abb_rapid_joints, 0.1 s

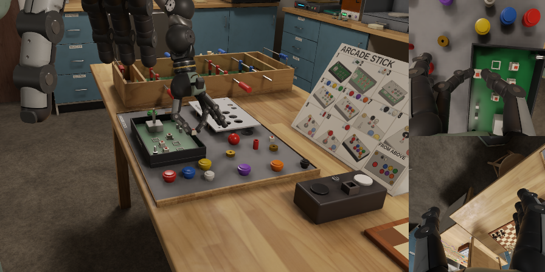R joints -39 139 48 111 -73 32 61, 492 -265 418, 0 0 -100, 0 100 0, 126, tips 0 -75 145, 23 74 147, 0 74 147, -23 74 147. L joints 57 79 -91 114 -42 -13 150, 421 348 85, 23 -24 -94, -82 -58 -5, 9, tips 0 16 145, 23 -79 145, 0 -11 146, -23 -85 143. Torso joints 852. Base. Camera 655 -545 507, -20 88 -44, 97 23 2
T_ROB_R: MoveAbsJ [-39.1,138.9,48.4,111.0,-73.2,32.2,60.9], vmax, fine, tool0;
T_ROB_R: g_MoveTo 126.1;
T_ROB_R: Set_thumb [0.0,-75.3,145.1];
T_ROB_R: Set_index [23.0,73.6,146.7];
T_ROB_R: Set_middle [0.0,73.6,146.7];
T_ROB_R: Set_ring [-23.0,73.6,146.7];
T_ROB_L: MoveAbsJ [56.9,79.3,-90.8,114.4,-42.2,-12.6,149.8], vmax, fine, tool0;
T_ROB_L: g_MoveTo 9.1;
T_ROB_L: Set_thumb [0.0,15.7,144.9];
T_ROB_L: Set_index [23.0,-79.4,144.5];
T_ROB_L: Set_middle [0.0,-11.1,146.2];
T_ROB_L: Set_ring [-23.0,-84.8,142.6];
Set_torso [852.3];
Set_base [0.0,0.0,0.0];

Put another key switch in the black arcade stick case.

T_ROB_R: MoveAbsJ [-39.2,139.0,48.4,110.8,-73.1,32.2,60.9], vmax, fine, tool0;
T_ROB_L: MoveAbsJ [53.7,83.2,-91.8,119.4,-38.9,-14.5,148.5], vmax, fine, tool0;
T_ROB_L: g_MoveTo 0.0;
T_ROB_L: Set_thumb [0.0,8.8,142.3];
T_ROB_L: Set_index [23.0,-77.7,145.5];
T_ROB_L: Set_middle [0.0,-0.4,141.6];
T_ROB_L: Set_ring [-23.0,-85.4,141.8];
Set_base [0.1,-0.1,0.0];
